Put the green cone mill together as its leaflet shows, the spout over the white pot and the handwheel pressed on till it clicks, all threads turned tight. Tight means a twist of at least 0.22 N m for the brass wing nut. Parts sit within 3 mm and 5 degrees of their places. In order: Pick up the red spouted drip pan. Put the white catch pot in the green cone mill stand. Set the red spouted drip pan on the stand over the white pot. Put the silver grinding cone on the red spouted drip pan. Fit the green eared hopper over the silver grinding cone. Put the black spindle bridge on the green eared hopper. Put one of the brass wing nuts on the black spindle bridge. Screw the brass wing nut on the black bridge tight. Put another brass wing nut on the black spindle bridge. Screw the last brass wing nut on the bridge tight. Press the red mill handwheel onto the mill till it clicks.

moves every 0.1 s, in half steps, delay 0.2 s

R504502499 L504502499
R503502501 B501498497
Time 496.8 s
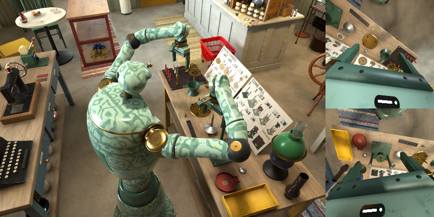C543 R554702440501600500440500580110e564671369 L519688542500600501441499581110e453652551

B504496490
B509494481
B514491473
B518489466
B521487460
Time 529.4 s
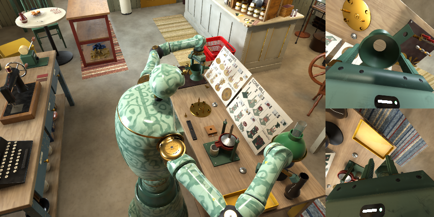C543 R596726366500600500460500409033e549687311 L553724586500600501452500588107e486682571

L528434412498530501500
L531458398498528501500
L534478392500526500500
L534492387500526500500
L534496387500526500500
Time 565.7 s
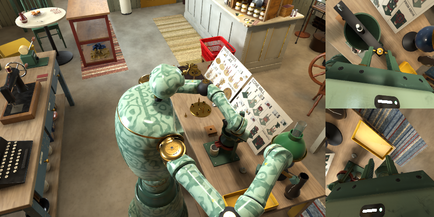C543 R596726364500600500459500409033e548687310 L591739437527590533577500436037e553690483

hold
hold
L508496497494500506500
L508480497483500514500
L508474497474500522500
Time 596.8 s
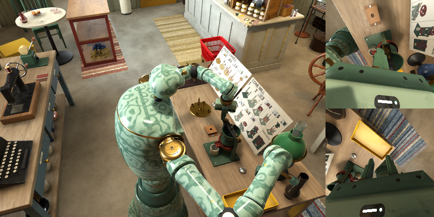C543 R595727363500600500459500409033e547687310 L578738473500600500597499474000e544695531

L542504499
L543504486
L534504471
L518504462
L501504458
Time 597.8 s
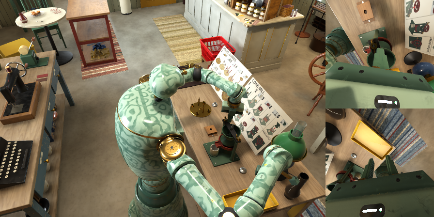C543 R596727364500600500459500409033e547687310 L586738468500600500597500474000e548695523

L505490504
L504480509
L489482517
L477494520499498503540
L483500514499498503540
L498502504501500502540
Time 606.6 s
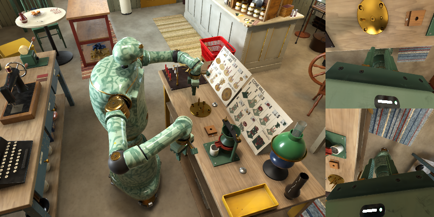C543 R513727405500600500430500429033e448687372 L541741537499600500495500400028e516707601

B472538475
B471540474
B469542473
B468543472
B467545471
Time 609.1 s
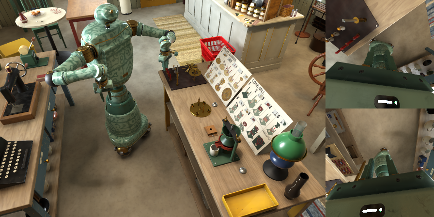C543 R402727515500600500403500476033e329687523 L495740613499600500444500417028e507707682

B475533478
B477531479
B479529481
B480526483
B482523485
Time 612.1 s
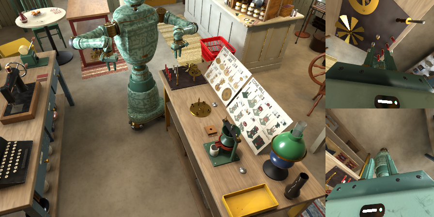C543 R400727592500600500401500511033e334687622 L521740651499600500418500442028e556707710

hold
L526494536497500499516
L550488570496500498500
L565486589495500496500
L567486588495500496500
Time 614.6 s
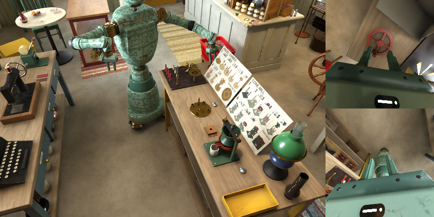C543 R400727591500600500401500511033e334687622 L602776686511598483418500443044e558723757

L499500498
hold
L500498500
L499496503
hold
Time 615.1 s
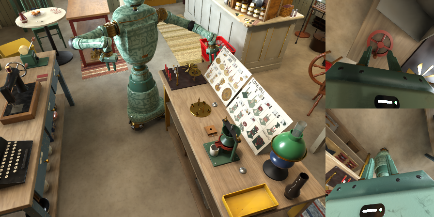C543 R399727591500600500401500511033e334687622 L602776685512598483418500443044e558723757

L501498502
hold
hold
L500536493498502501500
L502570484498506501500
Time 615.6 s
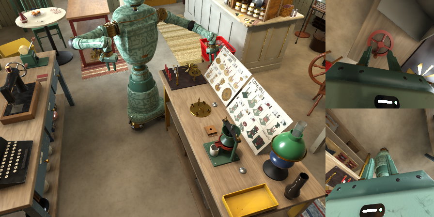C543 R399727591500600500401500511033e334687622 L603776686512598483418500443044e558723757

L503574486
L503550491
L501524497
L500508500
L501500502499500498500
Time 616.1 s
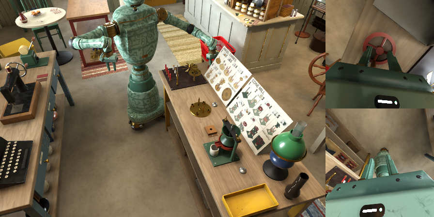C543 R400727591500600500401500511033e334687622 L603788683511598482416499445044e556729753

L500500500
hold
L498500501500500500460
L498500501500500500460
L500500500500500500465
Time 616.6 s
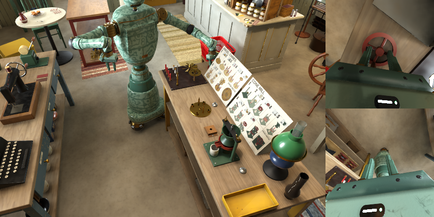C543 R399727591500600500401500511033e334687622 L603789683512597481416500445044e556729753

hold
L498494501
L496470505
L495442510
L491414515
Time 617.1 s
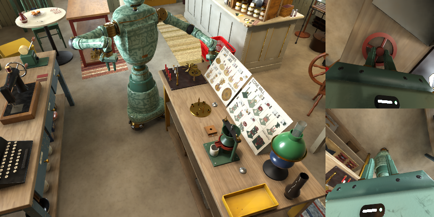C543 R399727591500600500401500511033e334687622 L603789683511598481416499445023e556729753

L489400519
L489394519
L489394519
L488394518
L488394518
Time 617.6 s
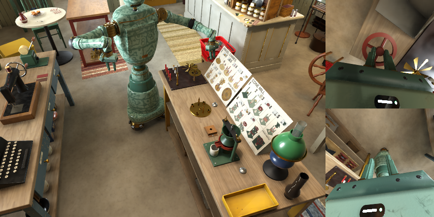C543 R399727591500600500401500511033e334687622 L600764688512597481416500445023e560717762

L489394519
L490400518
L493436512
L496474505
hold
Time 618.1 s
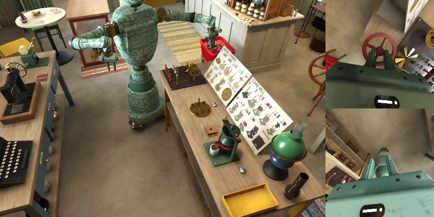C543 R399727591500600500401500511033e334687622 L597740692512597481416500445023e562706766

hold
hold
hold
L499494503
hold
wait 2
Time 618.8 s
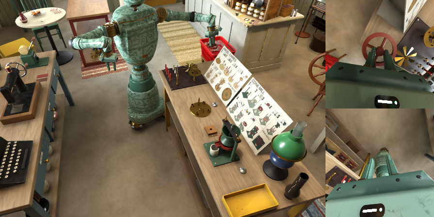C543 R399727591500600500401500511033e334687622 L597740692512598481416500445023e562706766

B500498500
B501490500
B502478500
B503466501
B504456501
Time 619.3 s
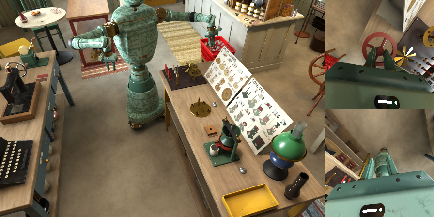C543 R398727590500600500401500511033e333687621 L596740691511598481416499445023e561706765

B505449502
B505445502
B505443502
B505443502
B505447501
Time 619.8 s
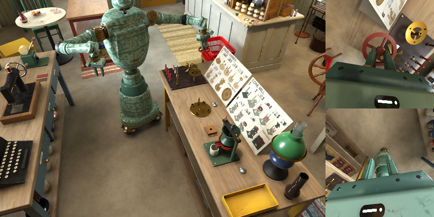C543 R378727574500600500401500511033e315687606 L576740676512598481417500445023e542706751

B504454501
B503463501
B502474501
B501486500
B501495500
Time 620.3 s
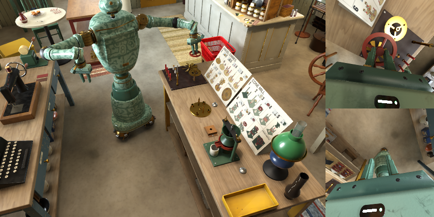C543 R359727558501600500401500510033e294687588 L556739661512598482417500444023e520706735

B502499500
B503500500
B504499500
B505498500
B506498501
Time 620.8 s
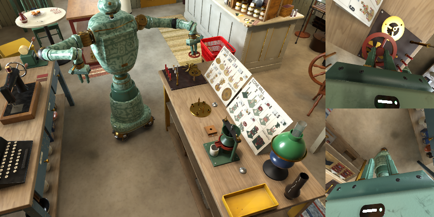C543 R359727557500600500401500510033e293687587 L556740660512598481417500444023e519706734

B508498501
B510497500
B511496500
B512495501
B513495501
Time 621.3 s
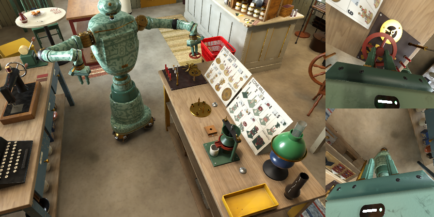C543 R360727553500600500401500510033e294687583 L557740656512598481417500444023e520706730

B514495500
B515494500
B517494501
B518493501
B519493501
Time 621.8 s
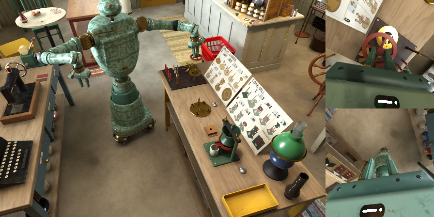C543 R362727544500600500400500510033e296687573 L558740648512598482417500444023e522706721

B521493501
B522492501
B522491500
B523491500
B525491501
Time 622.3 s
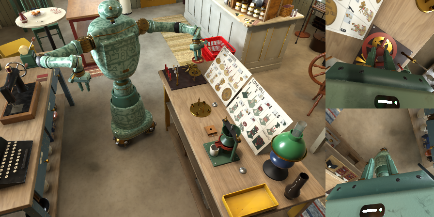C543 R365727532500600500400500510033e299687562 L561740637512598482417500444023e524706710

B526491501
B526491501
B527490501
B528489501
B528489501
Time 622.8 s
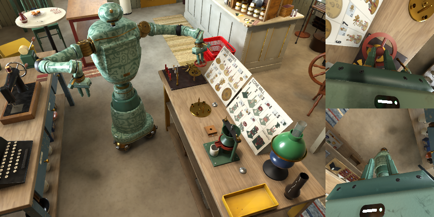C543 R369727520500600500400500509033e302687551 L565740625512598482417500444023e527706699

B529489501
B530489501
B531489501
B531489501
B532488502
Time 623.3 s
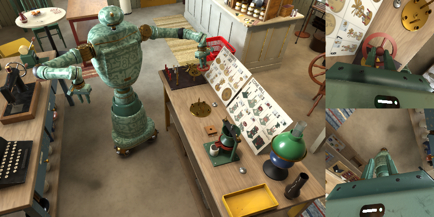C543 R373727502500600500400500509033e307687531 L569740608512598482418500443023e531706681

B532488502
B532488501
B533488501
B534488501
B534488501
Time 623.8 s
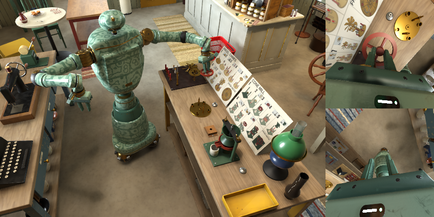C543 R378727485500600500400500508033e312687513 L573740591512598482418500443023e536706664

B533488501
B533487501
B534487501
B534488502
B534488502
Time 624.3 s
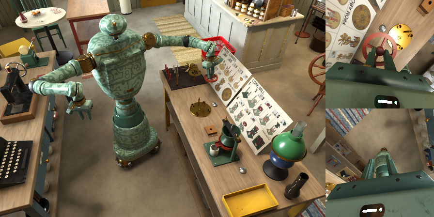C543 R383727466500600500400500508033e317687494 L578739574512598482418500443023e540706646

B534487501
B534487501
B533488501
B533488501
B533488501
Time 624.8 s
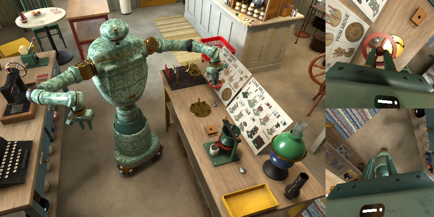C543 R389727448500600500400500508033e322687476 L583739556513598482418500442023e545706629

B533488502
B532488501
B531488501
B531489501
B531489501
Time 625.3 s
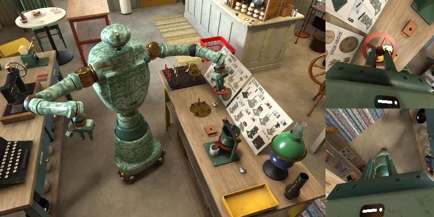C543 R394727430500600500400500507033e327687458 L587740539513598482419500442023e549706612

B530489501
B529489501
B529489501
B528489501
B527490501
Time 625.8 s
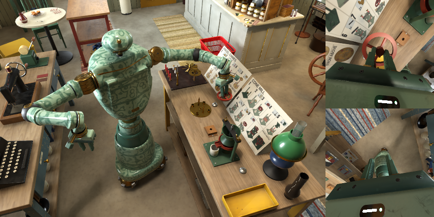C543 R398727415500600500400500507033e331687444 L591740525513598482419500442023e552706599

B526491501
B525491501
B524491501
B524491501
B523492501
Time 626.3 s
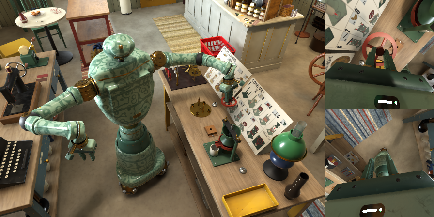C543 R403727400500600500400500506033e336687427 L596740510513598482419500441023e557706582

B521492501
B520492501
B519493501
B518494501
B517494500
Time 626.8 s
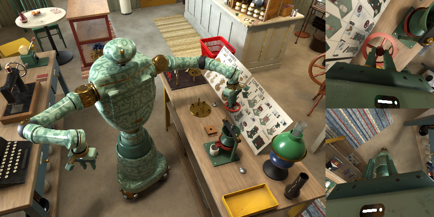C543 R406727388500600500400500506033e340687415 L599739500513598482419500441023e560706571

B516494500
B515494501
B513495501
B512496500
B511496500
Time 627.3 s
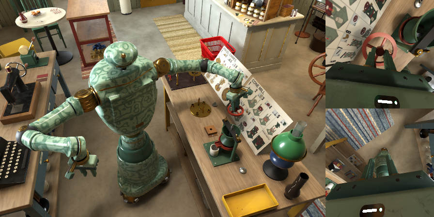C543 R409727380500600500400500506033e342687407 L601740491513598482419500441023e562706563

B510496501
B508497501
B506498500
B505498500
B504498500
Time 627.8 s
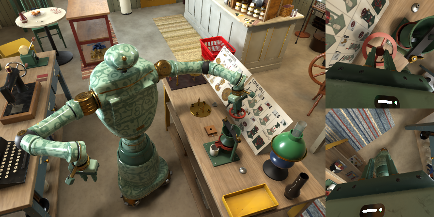C543 R411727375500600500400500506033e344687402 L603740487513598482420500441023e563706559

B503499500
hold
hold
hold
hold
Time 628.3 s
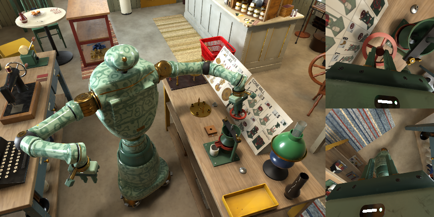C543 R411727373500600500400500506033e344687400 L603740486513598482420500441023e563706557

hold
hold
hold
L496458493
L491420487
L485402477
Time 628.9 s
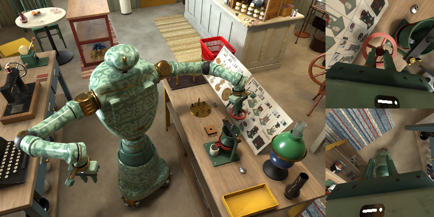C543 R411727374500600500400500506033e344687400 L603739486513598482420500441023e564705557

L480410465
L472434447
L462462427
L455490417499500498500
L454506415
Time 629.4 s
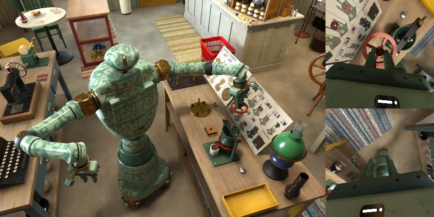C543 R411727374500600500400500506033e344687400 L599720478513598482420500441023e567700547

L456524419
L459532426
L473522455
L490506485
L498498501
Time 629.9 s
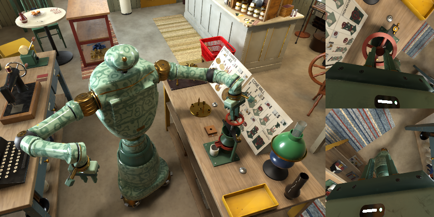C543 R411727374500600500400500506033e344687400 L587723455514597482420501441023e568704528

hold
hold
hold
L498500501
L498504501498504501500
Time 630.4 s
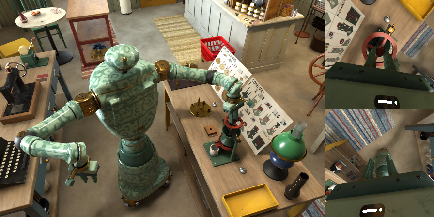C543 R411727374500600500400500506033e344687400 L587724455514597482420500440023e568704528

L498508501
L500508500500504500500
L500508500
L498510501500504500500
L498510501
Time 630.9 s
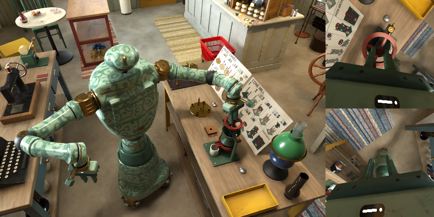C543 R411727374500600500400500506033e344687400 L587726455513597481418500443023e567706529

L499508503
L499508503
L498508501
L498508501
L498508501
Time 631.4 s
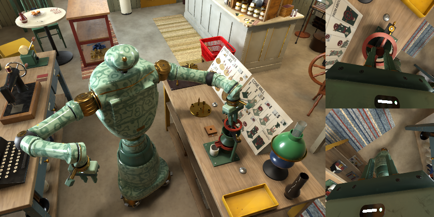C543 R411727374500600500400500506033e344687400 L587729455513597481417500444023e567707529

L500510500
L500510500
L498506501
L498498501
hold
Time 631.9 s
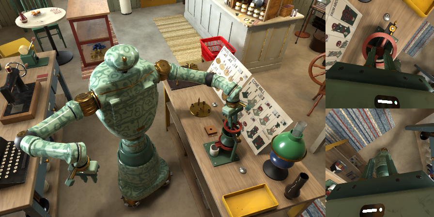C543 R411727374500600500400500506033e344687400 L587731455513597481417500444023e567709530

hold
hold
hold
hold
hold
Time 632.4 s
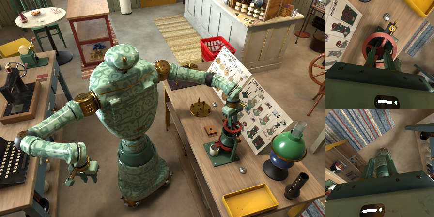C543 R411727374500600500400500506033e344687400 L587731455513597481417500444023e567709530

L500504500
L500508500
L499514503
L501518502
L500524500
L500528500
L503532501
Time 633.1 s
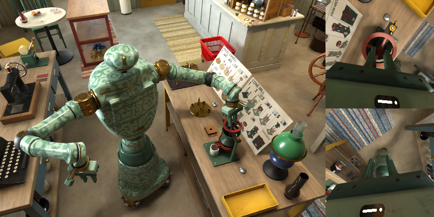C543 R411727374500600500400500506033e344687400 L586731455513597480417500444023e567709530

L503536501
L503500501503500501500
hold
hold
hold
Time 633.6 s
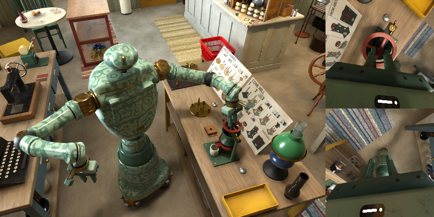C543 R411727374500600500400500506033e344687400 L587732455513597480417499444023e567709530

hold
hold
L500498500
L500494500502500499500
hold
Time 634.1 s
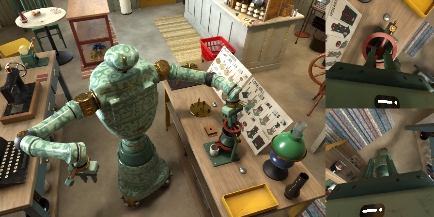C543 R411727374500600500400500506033e344687400 L587732455513597480417499444023e567709530

hold
hold
L498496501
L500500500499500498519
hold
L498500501500500500500
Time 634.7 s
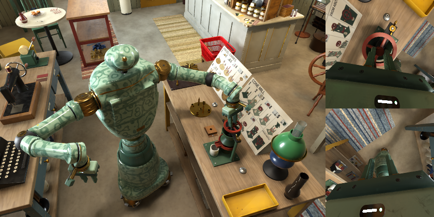C543 R411727374500600500400500506033e344687400 L587732455513597481417500444023e567709530

hold
L499498503
L498486504
L495466508
L489440517
L480422528504500502500
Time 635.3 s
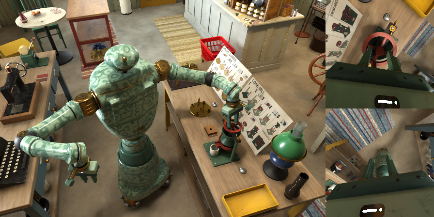C543 R411727374500600500400500506033e344687400 L586730455513597480417500444042e567708530

L466422546509500506500
L453434564514500510500e504422543
L443454578517500511500e498424563
L437474587518500512500e492434572
L435490590519500514500e488452573
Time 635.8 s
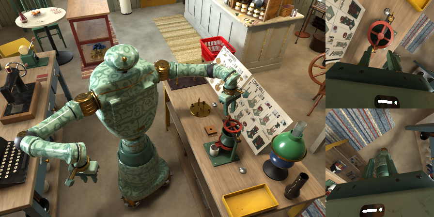C543 R411727374500600500400500506033e344687400 L580714464510598486417500444042e569693536

Re497496499 L439496585518500512500e485466565
L461500557513500508500e489484538
L484502523e495496515
hold
hold
